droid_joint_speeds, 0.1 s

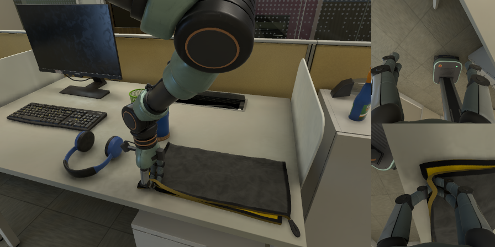R joints -52 57 108 39 -49 68, 178 -455 771, 3 -3 -100, 70 -71 4, 1, tips 0 -8 146, 12 11 147, -12 11 147. L joints 25 0 81 0 -106 90, 544 237 902, 0 0 -100, 0 -100 0, 126, tips 0 75 145, 12 -74 147, -12 -74 147. Torso joints 807. Camera -318 -329 1272, 77 -37 -52, -45 -89 -3

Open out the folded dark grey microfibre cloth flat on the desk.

[0.00, 0.00, 0.00, 0.00, 0.00, 0.00, 1.00, 0.000, 0.000, 0.000, 0.000, 0.000, 0.000, 0.000, 0.000, 0.000, 0.00, 0.00, 0.00, 0.00, 0.00, 0.00, 0.00, 0.000, 0.000, 0.000, 0.000, 0.000, 0.000, 0.000, 0.000, 0.000, 0.000]
